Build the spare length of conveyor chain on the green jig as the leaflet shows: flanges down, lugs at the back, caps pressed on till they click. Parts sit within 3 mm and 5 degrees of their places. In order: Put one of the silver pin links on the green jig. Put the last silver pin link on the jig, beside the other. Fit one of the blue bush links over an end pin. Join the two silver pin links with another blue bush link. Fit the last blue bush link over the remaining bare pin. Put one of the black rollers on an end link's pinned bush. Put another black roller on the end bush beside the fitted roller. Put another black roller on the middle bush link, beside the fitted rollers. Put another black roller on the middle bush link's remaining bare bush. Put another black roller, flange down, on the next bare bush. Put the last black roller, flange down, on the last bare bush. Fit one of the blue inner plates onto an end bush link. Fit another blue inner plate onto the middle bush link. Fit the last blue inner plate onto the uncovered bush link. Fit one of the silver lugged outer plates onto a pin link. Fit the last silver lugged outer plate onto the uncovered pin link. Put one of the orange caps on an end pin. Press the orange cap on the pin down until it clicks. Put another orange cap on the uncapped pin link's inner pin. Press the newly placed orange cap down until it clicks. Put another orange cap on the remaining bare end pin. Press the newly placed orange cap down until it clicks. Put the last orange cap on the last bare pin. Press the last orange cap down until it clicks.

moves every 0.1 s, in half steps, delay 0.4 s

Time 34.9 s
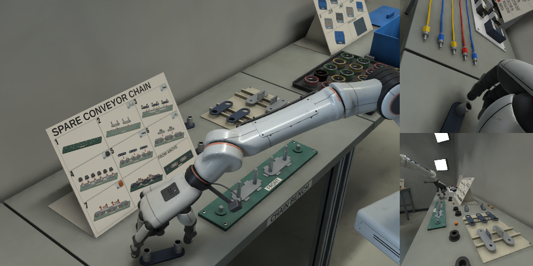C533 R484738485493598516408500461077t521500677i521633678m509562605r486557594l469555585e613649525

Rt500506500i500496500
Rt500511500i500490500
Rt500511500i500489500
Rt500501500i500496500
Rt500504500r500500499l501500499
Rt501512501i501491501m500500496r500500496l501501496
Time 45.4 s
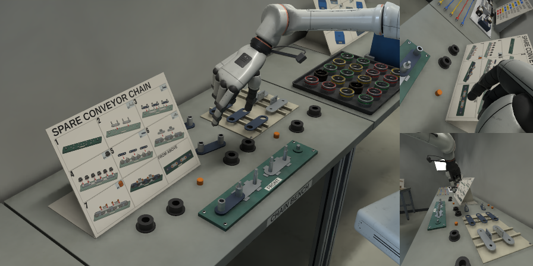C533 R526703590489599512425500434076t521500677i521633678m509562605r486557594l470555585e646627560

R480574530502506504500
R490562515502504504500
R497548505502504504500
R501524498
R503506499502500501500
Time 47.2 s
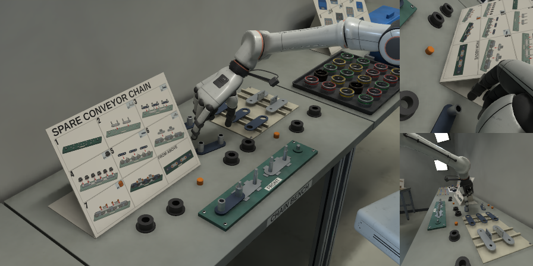C533 R516728605490598514420500440076t521500677i521633678m509562605r486557594l470555585e632635569

R504536498
R504532498
R503522499
R503510499
hold
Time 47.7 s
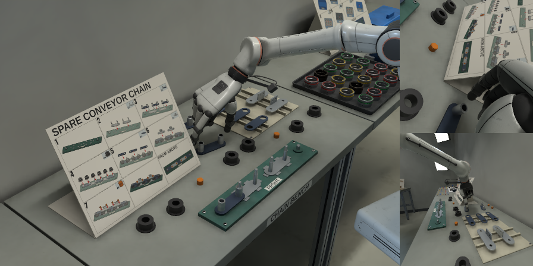C533 R515735604490598514420500440076t521500677i521633678m509562605r486557594l470555585e631637570

hold
Rt500502500i500498500
Rt500508500i500493500
Rt500511500i500489500
Rt500510500i500490500
Rt500503500i500498500m500500499r500501499l500500499
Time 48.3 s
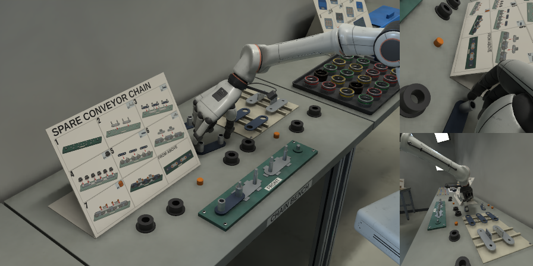C533 R515739604490598514420500440076t521500677i521633678m509562605r486557594l470555585e630637571

Rt501510500i501491500m500500496r500500496l500500497
Rt501518500i501483500m500499495r500500496l501500496
Rt501519500i501482500m500500495r500500496l501501496
Rt501522499i502479499m500500495r500500496l501501496
Rm500500496r500500496l501501496
Ri501479499m500500496r500501496
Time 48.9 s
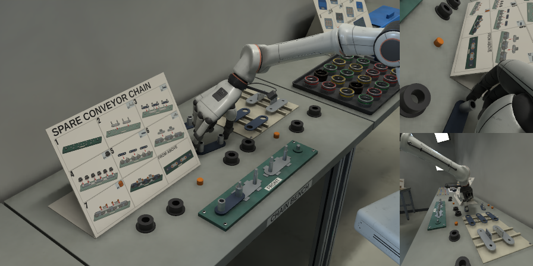C533 R515739604490598514420500440063t521509677i521624678m509562602r486557591l470556582e630637571

Rm500500496r500501496l500501497
Rm500500496r500501496l500501497
R503494499m500500496r500501496l500501497
R503476499
R505456496m500502498r499502498l500501498
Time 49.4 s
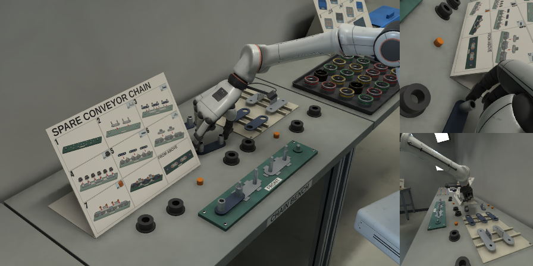C533 R515739604490598514420500440062t521509677i521624678m509562595r486557585l470557577e630637571

R516436484500496500500
R530430470500492500500
R544436452500490500500m500501499r500502499
R555448440500490500500
R561458435498490499500
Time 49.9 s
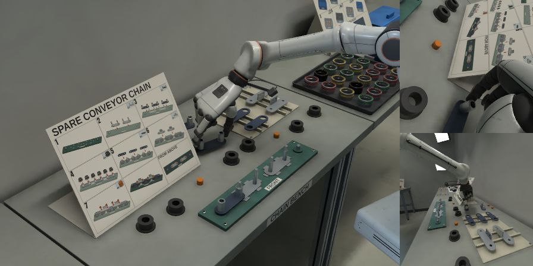C533 R516733604490598514420500440063t522509677i521624678m509563590r486559580l469559573e633635569

R562464433498490499500
R563472431499490497500
R565476428499488497500
R565482428499488497500
R564488430498490496500
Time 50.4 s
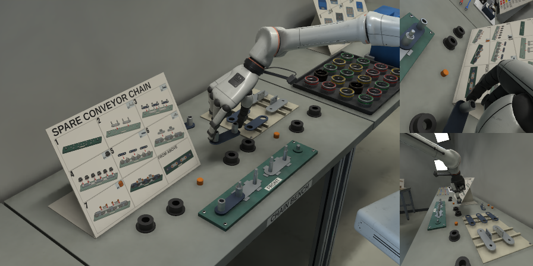C533 R529718589487598513426499433063t522509677i521624678m509564589r486561580l469559572e648626559

R562498433497490498500
R555510440498490499500
R537522460499492497500
R523528477
R510520492497498498500
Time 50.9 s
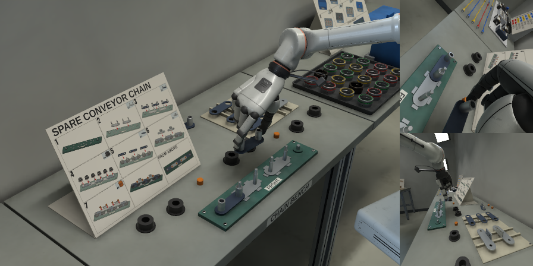C533 R547714568486598512434500425063t522509677i521624678m509564589r486561580l469559572e666621549

hold
Rt499521499
hold
hold
hold
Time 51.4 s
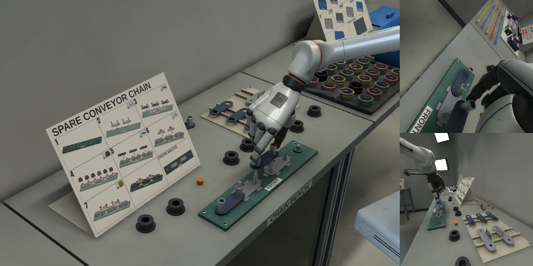C533 R552719562486598511437500423063t522509677i521624678m509564589r486561580l469559572e669621547

hold
R503498502
hold
hold
hold
R504498501502498501500
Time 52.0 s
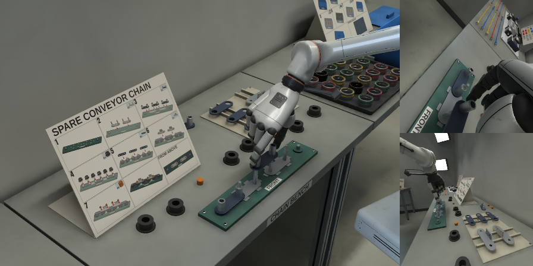C533 R552719562487599511437500423063t521509677i521624678m509564589r486561580l469559572e669621547

R506502499
R504506498
R504510498
R503514499
R502514501
R502512501
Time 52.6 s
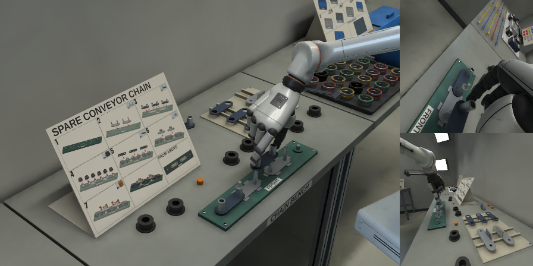C533 R552720562486598512437500422063t521509677i521624678m509564589r486561580l469559572e669621547

R504508501501500503500
R504504501
R502502501
R500504500
R503504499
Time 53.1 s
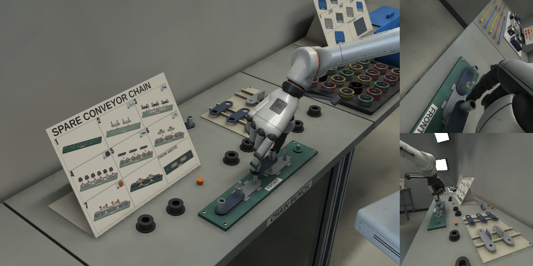C533 R552724562486598512437500422063t521509677i521624678m509564589r486561580l469559572e668621547

hold
hold
R502498501
hold
hold
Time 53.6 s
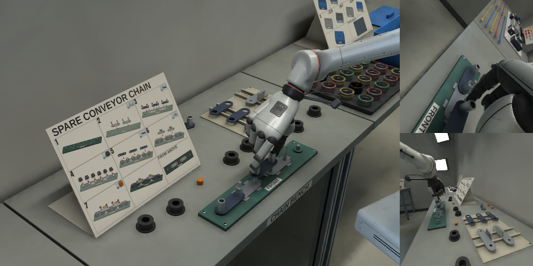C533 R553726562485598512437500422063t521509677i521623678m509564589r486561580l469559572e668621548

R503508499498500499500
R502520501
R502528501498500499500
R503526499
R503518499
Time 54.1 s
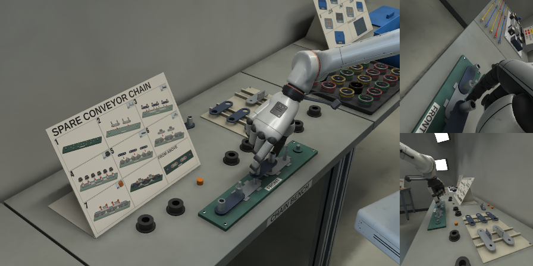C533 R552726562485598512437500422063t521509677i521623678m509564589r486561580l469559572e667621548

R503514499t501516500i502484500
Rt500505500i500495500
R502500501t500499500i500501500
R502498501t500499500
Rt500499500i500502500
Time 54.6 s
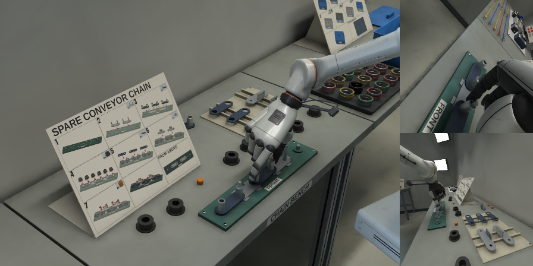C533 R553733562486598511437500422063t521509677i521623678m509564589r486561580l469559572e664622549

Rt500498500i500502500
Rt500495500i500506500m500499503r500499502l500499502
Rt500495500i500505500m500499508r500496505l501497504
Rm500499508r500497509l501498507
Rm500500509r500499506l501499504
Rm500499507r500500503l500500502
Rm500499506r500500503l500500502
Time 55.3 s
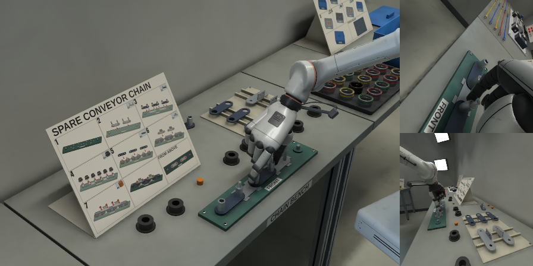C533 R552734562486598511437500422072t521504677i521630678m509564591r486560581l469558574e663622549

Rm500499504
Rr500500503l500500502
Rr500500503l500500502
R503494499r500500503l501500502
R503478499l501500502
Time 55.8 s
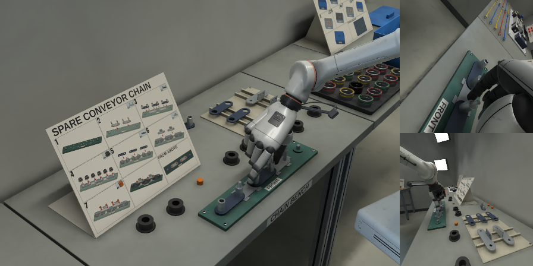C533 R552734562486598511437500422074t521501677i521631678m509562604r486557590l469556580e663622549

R499460504t500498500i500502500l501500502
R483458525500504500500l500499502
R462470549502506501500
R450486567502506501500
R448498578502508504500
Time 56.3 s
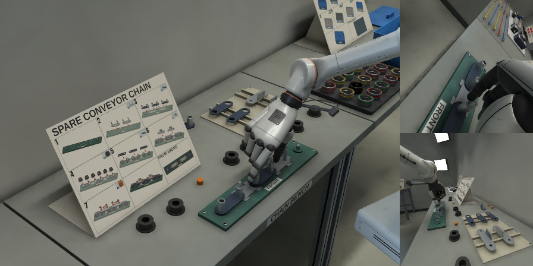C533 R552729562486598511437500422075t521501677i521632678m509562605r486557594l470556584e665621549

R448502581502510504500t501500500
R450504582504510505500
R450506582506508506500
R450506582506510506500
R448504581504510505500
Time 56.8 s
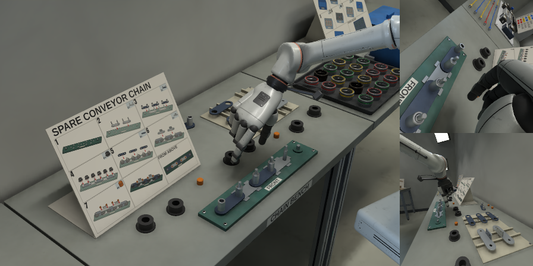C533 R539726580486598513432500427077t521499677i521633678m509562605r486557594l469555585e653624556

R446504580507510504500
R443502577507510504500
R438498574506510506500
R432494562507510507500
R423490554507510507500
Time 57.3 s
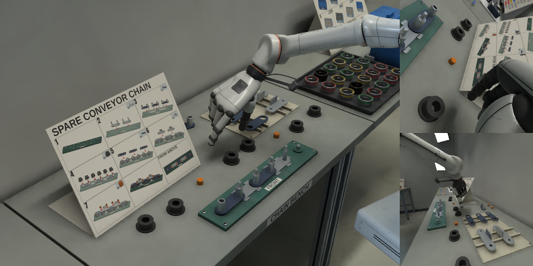C533 R524728603485597517426500433077t521499677i521633678m509562605r486557594l469555585e640631566

R419488549507510507500
R417488548507510507500
R423490547507510507500
R432494544507508507500
R448502535507506507500
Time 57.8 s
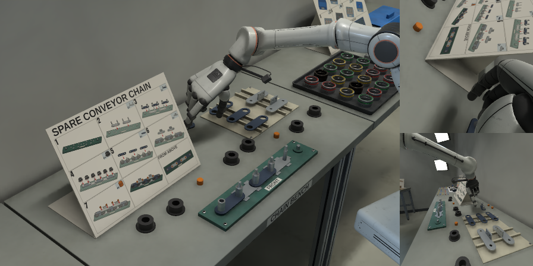C533 R505728621484596522420501440077t521499677i521633678m509562605r486557594l469555585e625643576

R464506524506504506500
R482504512
R495498504502502504500
hold
hold
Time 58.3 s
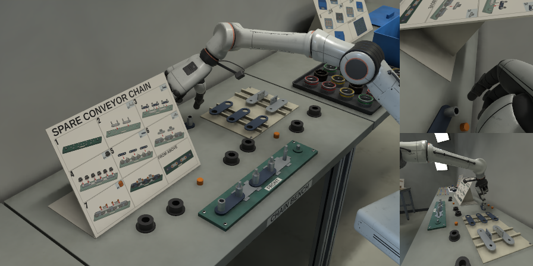C533 R488728632483595528416501446077t521499677i521633678m509562605r486557594l469555585e613658583

hold
hold
hold
R502496497
hold
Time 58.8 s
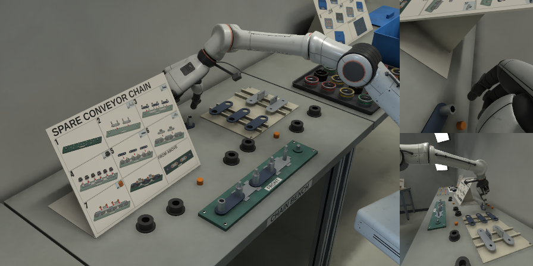C533 R487728633482594529416500446077t521499677i521633678m509562605r486557594l469555585e613658582

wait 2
R512504503
R518512505
R515518503
R509522497
R507528493
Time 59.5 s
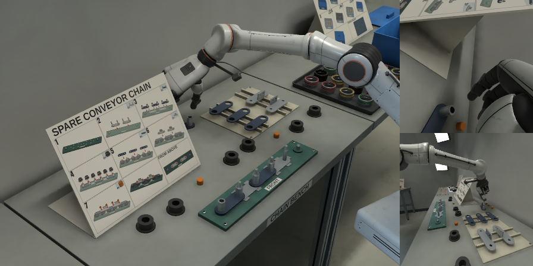C533 R488729632482594529416500446077t521499677i521633678m509562605r486557594l469555585e613657582

R506530492
R503526495
R504518498
R504510498
hold
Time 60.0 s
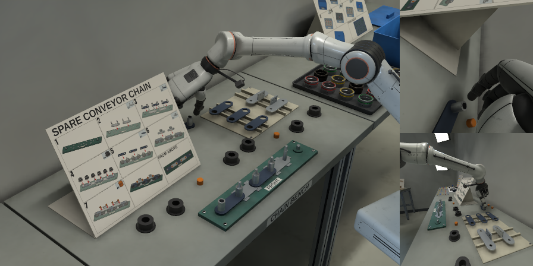C533 R490736632482594529416500446077t521499677i521633678m509562605r486557594l469555585e614656582

R503496499
Rt500502500i501497500
Rt500508500i501492500
Rt500511500i500488500
Rt500510500i500495500
Rt500499500
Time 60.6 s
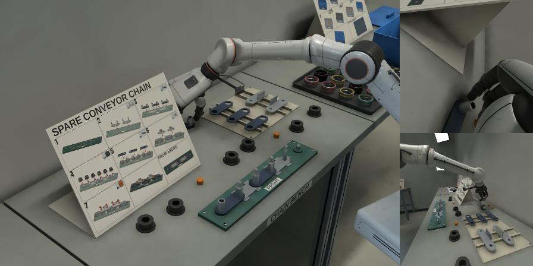C533 R490739632482594529416500446077t521500677i521633678m509562605r486557594l469555585e614656582

Rt500506500i500492500m500500499r500500499l501500499
Rt500513500i501483500m500500495r500500496l501501496
Rt500520500i501478500
Rm500500495r500500496l501501496
Rt501522499i501478499m500500496r500500496l501501496
Rm500500496r500500496
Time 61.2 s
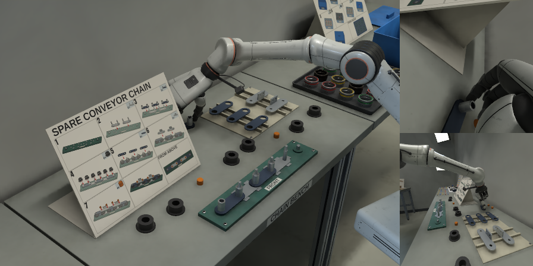C533 R490739632482594529416500446063t521508677i521623678m509562603r486557592l470556583e614656582

Rm500500496r499501496l500501497
Rm500500496r499501496l500501497
R503494499m500500496r500501496l500501497
R503476499m500500496r500501496l500501497
R508454498
